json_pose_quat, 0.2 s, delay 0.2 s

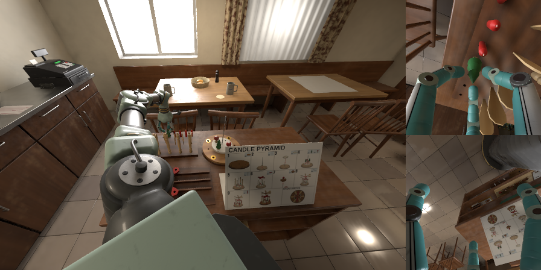R 402 -204 391, 0 0 -100, 0 100 0, 142, tips 0 -82 147, 71 41 147, -71 41 147. L 267 795 93, -3 7 -100, 35 -93 -7, 33, tips 0 24 146, 21 -12 146, -21 -12 147. Base. Head 56 41. Camera 71 72 671, 42 62 -66, 83 -56 0
{"right": {"position": [0.402, -0.204, 0.391], "rotation": [0.001, 0.000, -1.000, 0.000], "gripper": 0.142, "thumb": [0.000, -0.082, 0.147], "index": [0.071, 0.041, 0.147], "middle": [-0.071, 0.041, 0.147]}, "left": {"position": [0.267, 0.795, 0.093], "rotation": [0.036, -0.983, -0.181, 0.009], "gripper": 0.033, "thumb": [0.000, 0.024, 0.146], "index": [0.021, -0.012, 0.146], "middle": [-0.021, -0.012, 0.147]}, "base": [0.000, 0.000, 0.000], "head": [0.980, 0.721]}

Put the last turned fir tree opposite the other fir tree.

{"left": {"position": [0.267, 0.794, 0.076], "rotation": [0.036, -0.983, -0.180, 0.009], "gripper": 0.034, "thumb": [0.000, 0.025, 0.147], "index": [0.022, -0.013, 0.146], "middle": [-0.022, -0.012, 0.146]}, "head": [0.977, 0.721]}
